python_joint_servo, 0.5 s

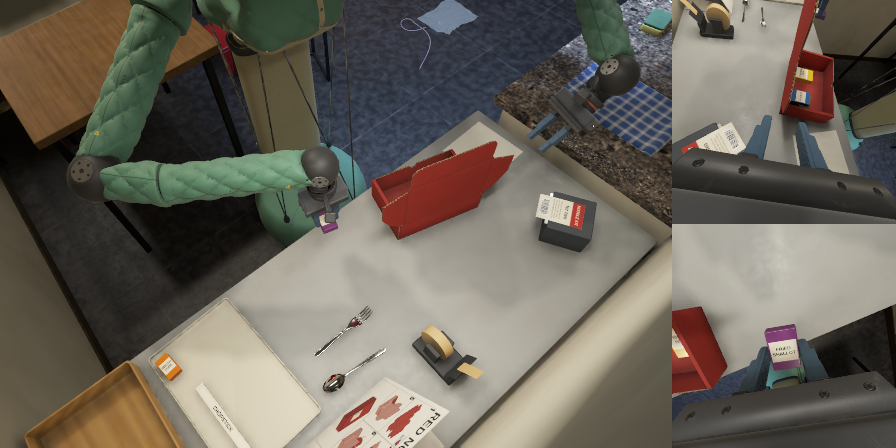R joints 52 53 -66 120 67 -94 66, 642 -240 135, 1 0 -100, -10 -99 0, 40. L joints 73 56 -82 91 124 -69 -75, 806 279 236, -13 -70 -71, -99 16 2, 35. Torso joints 831. Base. Camera 1205 -505 1151, -45 23 -86, 54 84 -5
right.servo_j([0.906, 0.932, -1.146, 2.086, 1.162, -1.639, 1.158])
right.gripper.move(0.040)
left.servo_j([1.282, 0.981, -1.423, 1.581, 2.169, -1.210, -1.310])
left.gripper.move(0.035)
torso.move(0.831)
base.move(0.000, 0.000, 0.000)

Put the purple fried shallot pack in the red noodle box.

right.servo_j([0.956, 0.644, -1.191, 1.989, 1.109, -1.736, 1.375])
right.gripper.move(0.036)
left.servo_j([1.283, 0.982, -1.422, 1.583, 2.169, -1.209, -1.309])
